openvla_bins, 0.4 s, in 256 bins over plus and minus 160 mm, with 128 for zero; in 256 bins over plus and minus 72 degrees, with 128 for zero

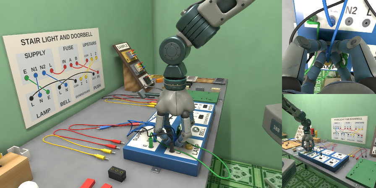R 100 132 621, 5 94 33, 90 -18 40, 18, tips 0 -19 157, 18 0 157, 0 18 157, -18 0 157. Base. Camera 396, -5 -94 -33

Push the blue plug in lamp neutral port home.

126 106 120 128 128 128 37 128 129 127 127 128 128 128 127 128 129 128 128 128 128 128
